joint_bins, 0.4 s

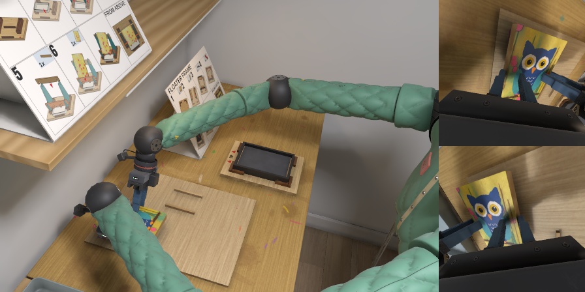R joints 77 16 -85 72 -90 68 53, 914 117 69, 0 38 -93, -1 -93 -38, 28. L joints 69 41 -71 80 -89 78 35, 913 226 70, 0 -37 -93, 0 -93 37, 29. Torso joints 671. Base. Camera 504 957 1008, 17 -78 -60, -95 -28 10

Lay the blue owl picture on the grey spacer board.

134 152 127 162 131 130 139 60 132 127 128 152 125 130 154 61 128 128 128 128
